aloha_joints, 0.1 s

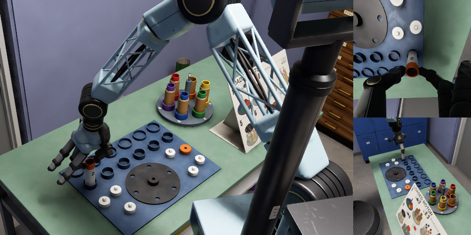R joints -27 45 21 108 -41 27 -37, 561 449 986, 13 6 -99, -41 91 0, 28, tips 0 -27 176, 30 119 162, 0 25 178, -30 120 161. Torso joints 665. Camera -465 525 2007, 74 -26 -62, -25 -96 10
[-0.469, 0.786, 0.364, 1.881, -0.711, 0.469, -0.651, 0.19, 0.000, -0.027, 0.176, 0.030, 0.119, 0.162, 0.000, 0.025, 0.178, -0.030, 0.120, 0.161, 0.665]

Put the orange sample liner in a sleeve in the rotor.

[-0.446, 0.752, 0.393, 1.885, -0.688, 0.502, -0.675, 0.08, 0.000, -0.015, 0.171, 0.030, 0.111, 0.168, 0.000, 0.004, 0.170, -0.030, 0.111, 0.168, 0.666]
